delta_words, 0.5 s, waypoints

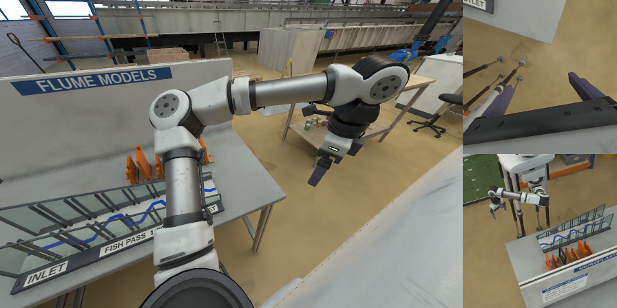R 240 305 287, -1 100 4, 61 -3 80, 110. Base. Camera 590, 0 67 74, 100 0 0

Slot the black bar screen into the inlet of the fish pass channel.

R left 56 down 5 away 28 tipaway 2 cw 1 tipleft 2 close 40 B500500500
